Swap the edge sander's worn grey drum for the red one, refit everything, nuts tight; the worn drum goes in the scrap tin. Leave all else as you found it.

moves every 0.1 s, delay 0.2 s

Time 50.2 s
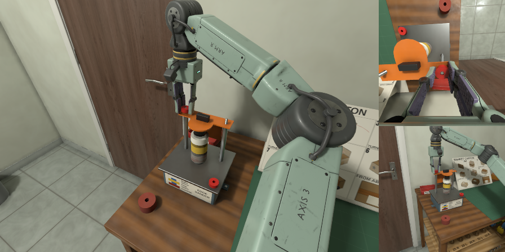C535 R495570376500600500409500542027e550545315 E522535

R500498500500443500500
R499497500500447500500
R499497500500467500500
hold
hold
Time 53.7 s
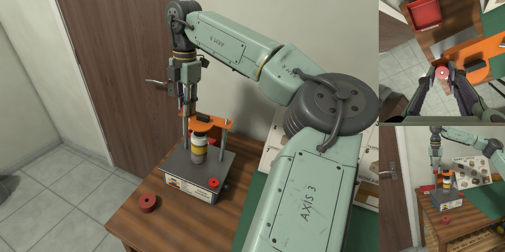C535 R494570376500600500567500426028e549536309 E522535

R500500500500443500500
R500500501500444500500
R499500501500443500500
R499500501500443500500
R499500501500444500500
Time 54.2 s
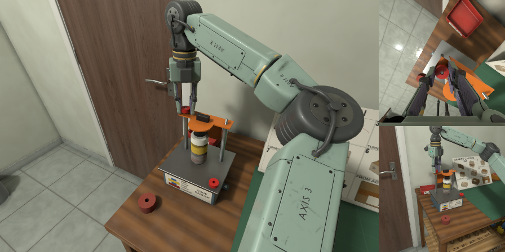C535 R495570376500600500598500521027e550542313 E522535

R500500500500443500500e500503501
R499500500500442501500
R499500500500442500500e500501500
R499500500500442500500e500497499
R499500500500443500500
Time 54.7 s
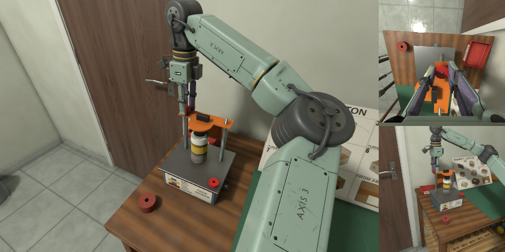C535 R495570376500600500531500595027e550545315 E522535

R499500500500443501500e500500501
R499500500499443500500e500498498
R499500500500443500500
R499500500500443500500e500501501
R499500500499443500500e500498499
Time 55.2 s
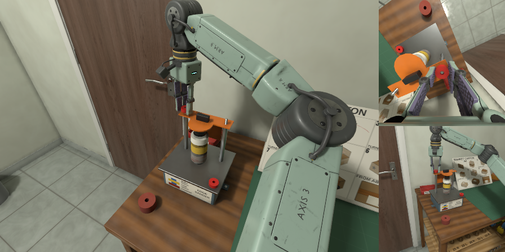C535 R495570376501600500433500574027e550545314 E522535

R499499500499443500500
R499499500499444500500
R499498500500443500500
R500498500500447500500e500497498
R500499500500467500500
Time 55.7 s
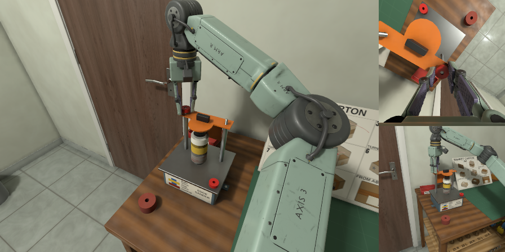C535 R495570376500600500402500478027e549547316 E522535

R500499500500487500500
hold
hold
R500493499500512500500
R500486499500526500500
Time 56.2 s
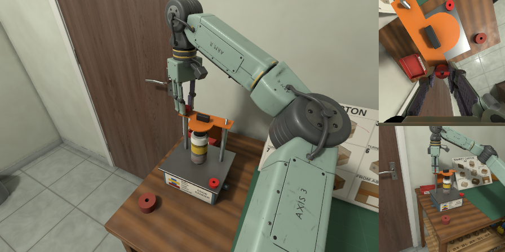C535 R495569376500600500419500441027e549546315 E522535

R498481497500541500500
R495482493500552500500
R490493486500555500500e500481488
R486508480500554500500e507486486
R482525475500554500500e512491485
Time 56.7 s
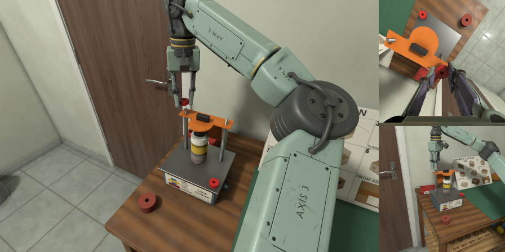C535 R493562374500600500400500503027e547540313 E522535

R480538471500556501500
R480547471500558501500
R482550475500558501500
R486556479499558501500e511515502
R490557484500554501500e514541517
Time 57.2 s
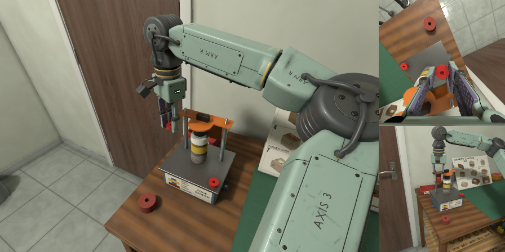C535 R483580360500600500451500587027e553534306 E522535

R493552491500545501500e514550520
R496543495500536501500e507534513
R498529497500523500500e503516505
R499518499500512500500
R500507500
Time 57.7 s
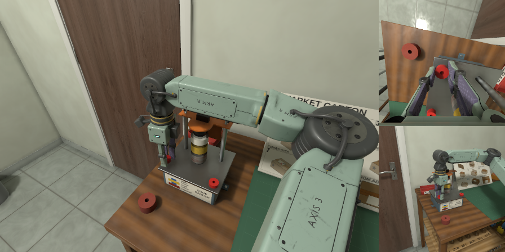C535 R479607354500600500532500595027e558550311 E522535

R500502500
hold
hold
R500500500500500500513
hold
hold
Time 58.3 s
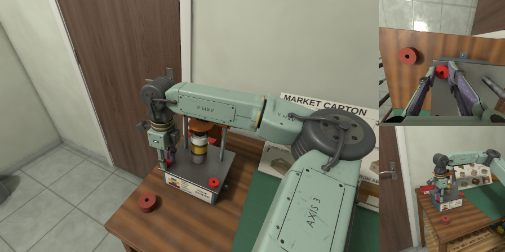C535 R479609354500600500537500593027e559552311 E522535

hold
hold
hold
R500497500
R500491500
R500479500
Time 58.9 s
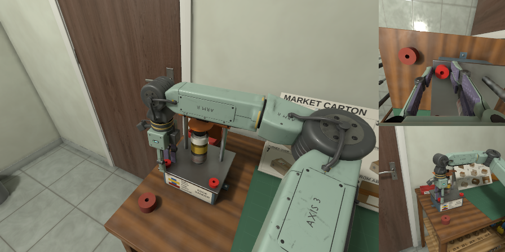C535 R479609354500600500537500593040e559551311 E522535

R500464500
R501452500500500500494
R502442501
R507440503499501500500
R517441506
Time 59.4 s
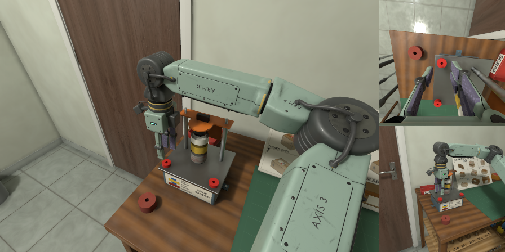C535 R479591354500600500538500593038e557545309 E522535

R529446511500502500500
R541455515500504500500
R546468517500504499500
R545483517500504499500
R536501514500503499500
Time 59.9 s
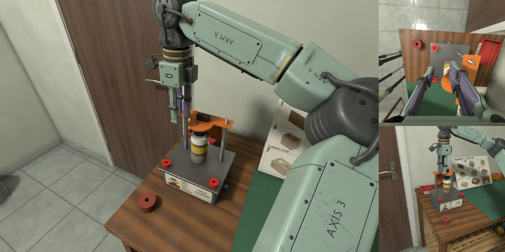C535 R493563359499600500541500591034e556535304 E522535

R526519510500502499500
R516527506500502499500
R506523502500501500500
R502515501500500500466
hold
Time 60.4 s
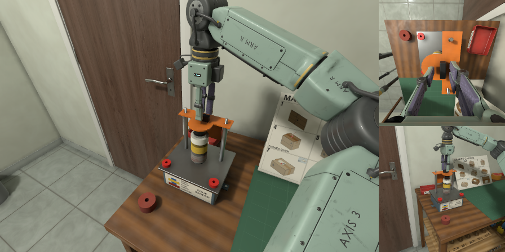C535 R508568365500600500545500589034e562538300 E522535

hold
hold
hold
hold
hold
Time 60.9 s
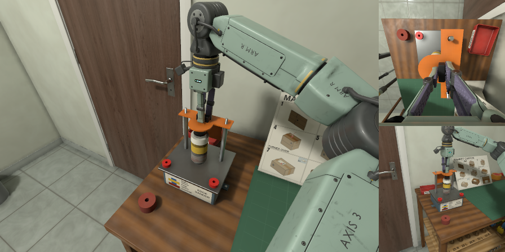C535 R508571365500600500545500589014e563540300 E522535

hold
hold
hold
hold
hold
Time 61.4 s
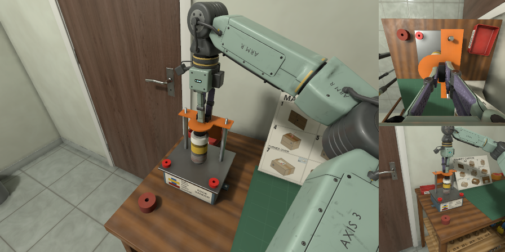C535 R508571365500600500545500589013e563540300 E522535

R500494500
R500486500
R501473500500501500500
R504465502500502500500
R513470506501506500500
R522481509501511500500
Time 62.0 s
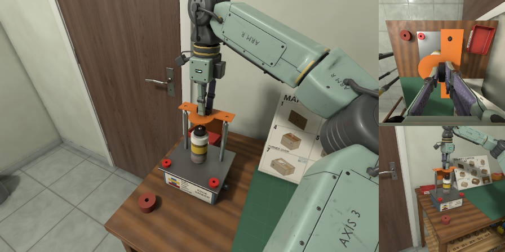C535 R508563365500600499546501589013e561537300 E522535

R532492508500519499500
R537497503500526499500
R535500489500534500500
R527501473500540500500
R519507459500544500500e528498460
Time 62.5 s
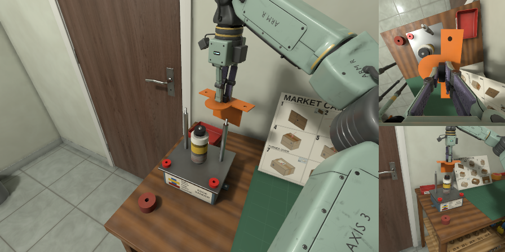C535 R523556368500600500572500569013e561533297 E522535

R514516454500545500500e530504457
R510532461499541500500e528512463
R508547469499537500500e526521472
R505556481499529500500e522524481
R502560490500523501500
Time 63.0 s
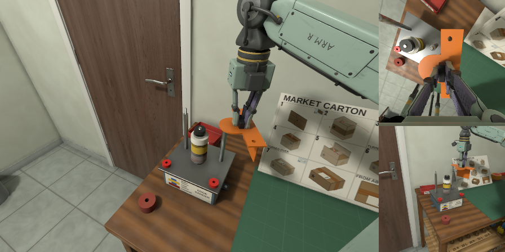C535 R532567348500600500600500498013e575534276 E522535

R500562495500518500500
R500560498500515500500
R500549500500511500500e509521502
R500539500500509500500e511529505
R500525500500505500500e508524505
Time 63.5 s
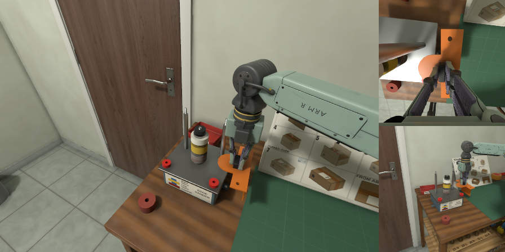C535 R533598343500600500592500461013e584544270 E522535

R500514500500502500500e504512502
R500506499500501500500
hold
hold
R500500500500500500516
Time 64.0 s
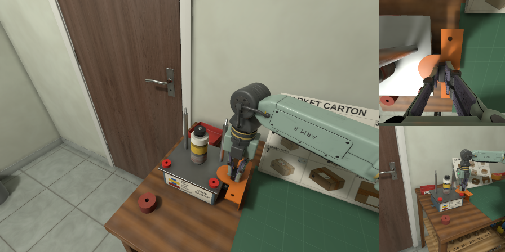C535 R533609343500600500589500455013e587554272 E522535

hold
hold
hold
hold
hold
R500499500500500500518
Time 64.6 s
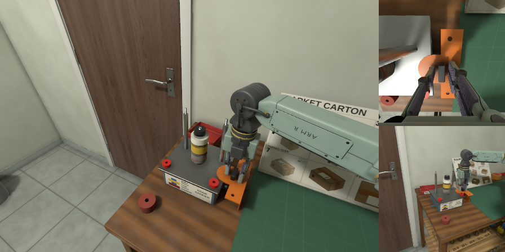C535 R533609343500600500589500455030e587554271 E522535

R500493500500501500500
R500484501500504500500
R498470502500508500500
R495457503500514500500
R488448507500523500500e484473510
R479446513500531500500e481477521
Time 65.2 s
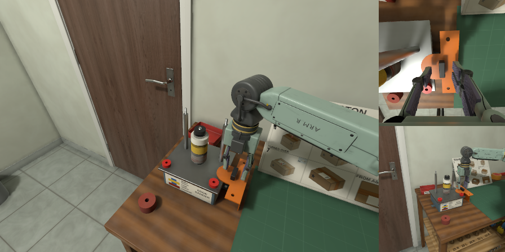C535 R533602344500600500586500450048e586550271 E522535

R469451521500539500500e476482534
R461458526500545500500e470484542
R459472527500546500500e469487540
R462486525500546500500e472493536
R470504519500547500500e480496524
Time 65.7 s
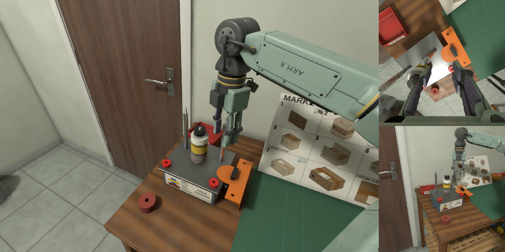C535 R520575352500600500541500409048e574538284 E522535

R480518513500546500500e487494511
R490521507501535500500e495497502
R497517502501520500476e503505501
R500510500500509501500e504507502
R501503500500503501500e503504501
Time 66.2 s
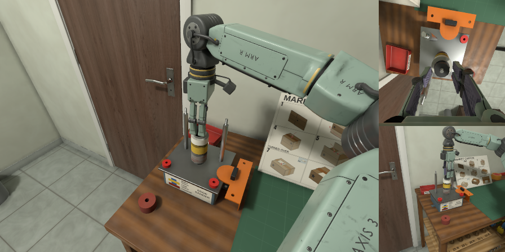C535 R506577361501600500464500407048e564534295 E522535

hold
R500500500
hold
hold
hold
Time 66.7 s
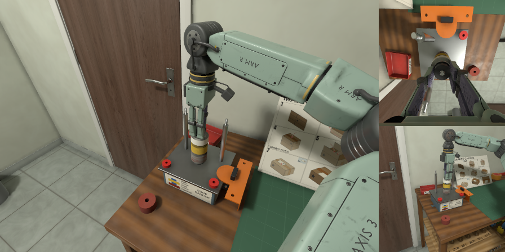C535 R506580361500600500456500410033e565537295 E522535

hold
hold
R500500500500491500500
R500500500500480500500
R500500500500463500500
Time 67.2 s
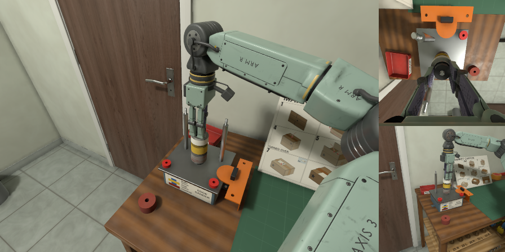C535 R506580361500600500456500410033e565537295 E522535

R500500500500448500500
R500500500500442500500
R500500500500441500500e502523513
R500500500500439500500
R500500500500439500500e500507504
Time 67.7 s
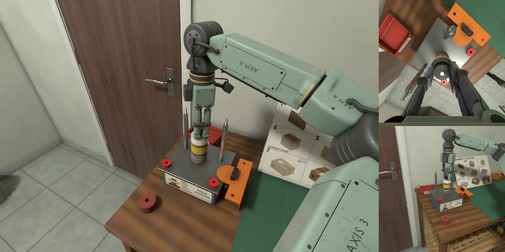C535 R506580361500600500527500404033e567544299 E522535

R500500500500439500500
R500500500500440500500e500498499
R500500500500440500500
R500500500500439500500e500497498
R500500500500440500500e500495497
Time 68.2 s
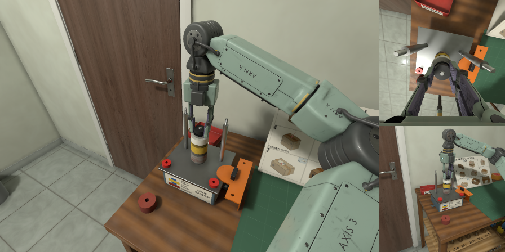C535 R506579360500600500598500482033e567549302 E522535

R500500500500440500500e500497498
R500500500500439500500e500500500
R499500500500439500500e500500500
R499500500500439500500e500500500
R499500500500440500500e500500500
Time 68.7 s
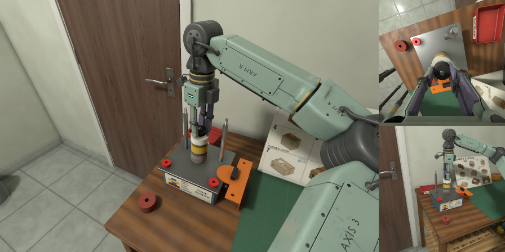C535 R506579360500600500560500580033e567548302 E522535

R499500500500440500500e500497499
R499500500500439500500e500501501
R499500500500439500500e500499499
R499500500499440500500e500502501
R499500500499438500500e499499500
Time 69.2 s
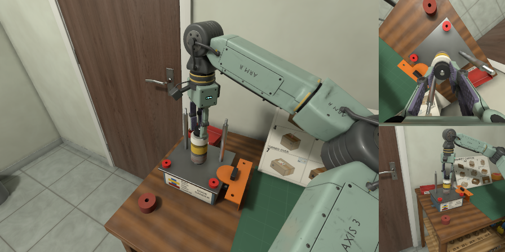C535 R506579361500600500453500588033e567549302 E522535

R499500500499439500500e499501501
R499499500500440500500e499497499
R499499500500442500500
R499498499500450500500e499506505
R499497499500462500500
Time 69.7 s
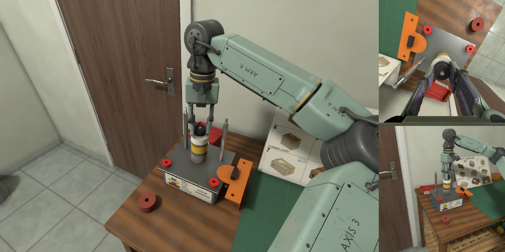C535 R506579361500600500400500497033e567548301 E522535

R499497499500479500500
hold
hold
hold
R499499499500509500511
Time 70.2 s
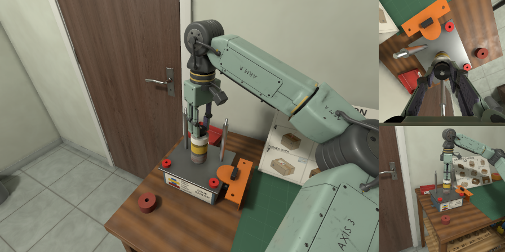C535 R506579361500600500418500443033e567551303 E522535

R499500499500519500500
R500500499500536500500
R501501500500551500500
R501500500500558500500
R500500500500557500500e497478489
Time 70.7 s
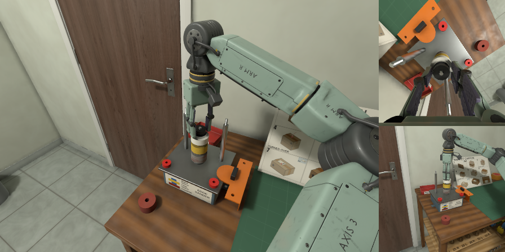C535 R506579361500600500405500468044e567549302 E522535

R500499500500559500500
R500499500500559500500e498490494
R500500500500558501500e500497497
R499501500500558501500e501501500
R500500499500558500500e501501500
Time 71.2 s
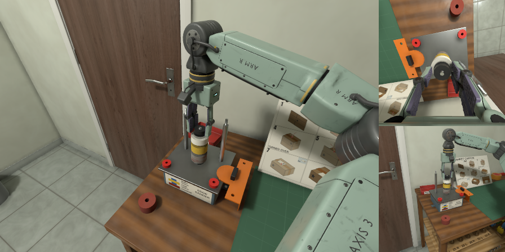C535 R506579361501600500428500569044e566540297 E522535

R500500500500558500500e500500500
R500500500500558500500e500501501
R499500500500558500500e499498499
R499500500500559500500e500501501
R500499500500558500500e500500500
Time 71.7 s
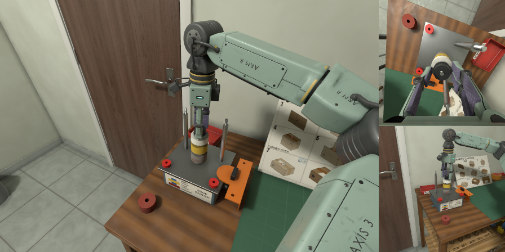C535 R506579360500600500526500597044e566540297 E522535

R500500500500560500500e500500500
R500500500500560500500e500501501
R500500501500558500500e500499500
R500500501500554500486e500503502
R500500500500526500500e502509504
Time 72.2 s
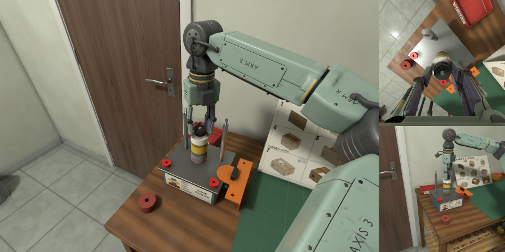C535 R506579360500600500598500522044e566540297 E522535

R500500500500495500500
R500500500500466500500
R500500500500448500500
R500500500500441500500
R500500500500441500500e501509505
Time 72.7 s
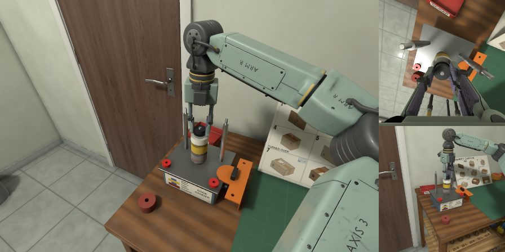C535 R506579361500600500600500498034e567544299 E522535

R500500500500440500500e500503502
R500500500500439500500e500498498
R500500500500440500500e500501500
R500500500500440500500e500499499
R500500500500441500500e500502501
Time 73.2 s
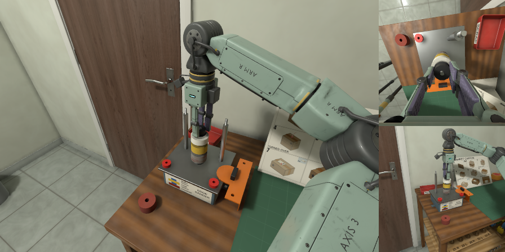C535 R506579360500600500548500588033e567548302 E522535

R500500500500439500500e500500500
R500500500500440500500e500502502
R499500500500440500500e500499500
R499500500500441500500e500498499
R499500500500440500500e499497499
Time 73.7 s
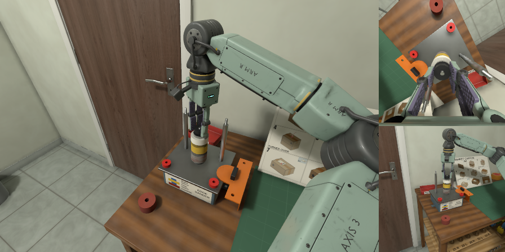C535 R506579360500600500442500581033e567549302 E522535

R499499500500439500500e499499500
R499499500500439500500e499500501
R499498500500439500500
R499497500500445500500
R499497500500465500500
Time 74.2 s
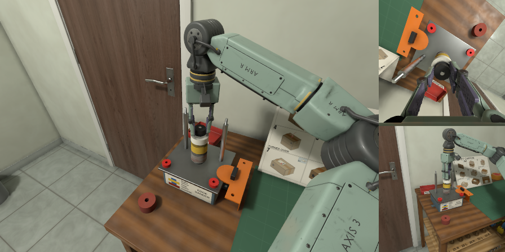C535 R506579361500600500401500484033e567548301 E522535

hold
R499497500500498500500
hold
R499498500500501500511
R499499500500508500500
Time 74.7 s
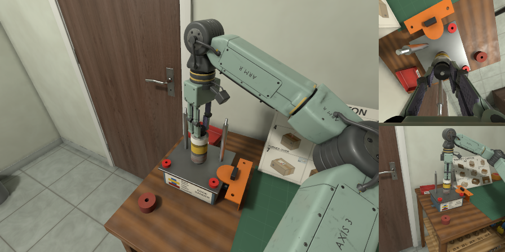C535 R506579361500600500423500436033e567553304 E522535

R500501500500519500500
R501502500500536500500e501487492
R500501499500552500500
R500500499500559500500
R500500500500560500500
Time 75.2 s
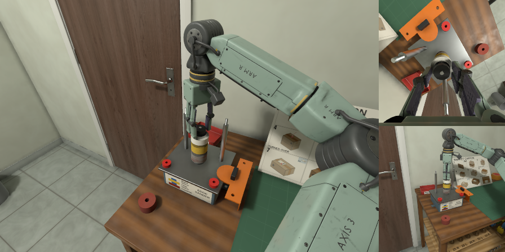C535 R506579361500600500408500460044e567550303 E522535

R500500500500559500500
R500500500500560500500e498485491
R500500499500560500500e499491494
R500500500501559500500e501500499
R500500500501560500500e502503500
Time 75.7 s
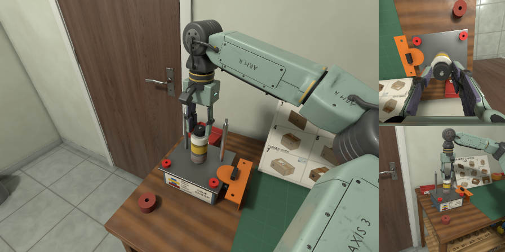C535 R506579361501600500423501564044e566540297 E522535

R500500500500561501500e501502500
R500499500500561501500e500502501
R500499500500560500500e499498500
R499500500500559500500e500500501
R499500500500561500500e500500500
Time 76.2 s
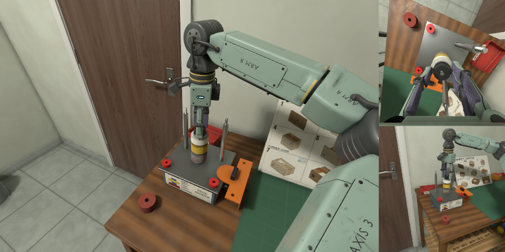C535 R506579360500600500523500597044e566540297 E522535

R500500500500559500500e500500500
R500500500500559500500e500501501
R500500500500561500500e500498499
R500500501500555500486e500503502
R500500501500526500500e501509505
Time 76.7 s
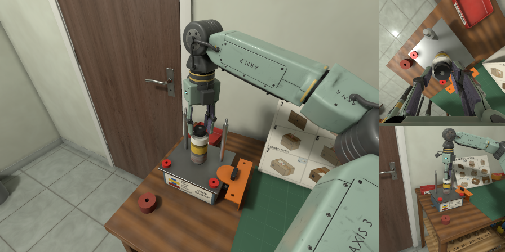C535 R506579360500600500597500524044e566540297 E522535

R500501500500494500500
R500500500500466500500
R500500499500448500500
R500500499500441500500
R500500499500440500500e501507504
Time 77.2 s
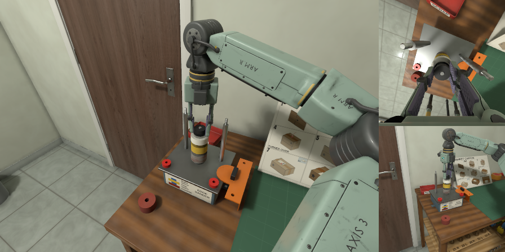C535 R506579361500600500600500498034e567544299 E522535

R500500500500439500500e500503502
R500500500500440500500e500499500
R500500500500440500500e500503501
R500500500500439500500e500500500
R500500500500440500500e500498499
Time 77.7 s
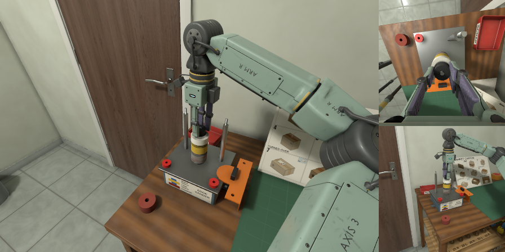C535 R506579361500600500547500588033e567548302 E522535

R500500500500440500500e500498499
R500500500500440500500e500500500
R500500501500440500500e499500501
R500500501500440500500e499500501
R500500501500440500500e499500501
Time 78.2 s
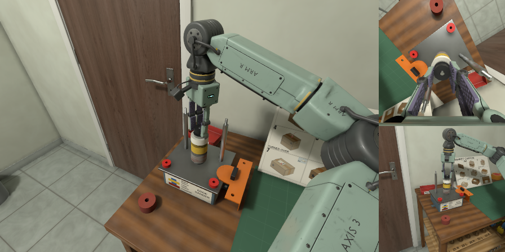C535 R506579360500600500442500581033e567548302 E522535

R499499501500440500500e499500501
R499498501500440500500e499500501
R499498501500441500500
R499497500500445500500
R499497500500465500500
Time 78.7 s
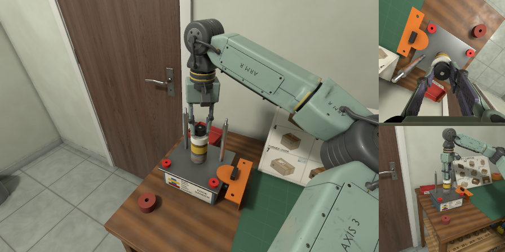C535 R506579361500600500402500483033e567548302 E522535

R499497500500486500500
hold
hold
R499499500501509500511
R499500500501520500500
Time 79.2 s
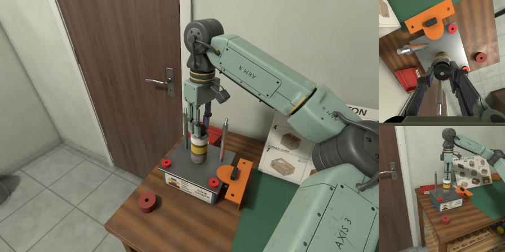C535 R506579361500600500424500435033e567553304 E522535

R500500500500537500500
R500500500500551500500e500482490
R500500500500559500500
R500500499500560500500
R500500500500561501500
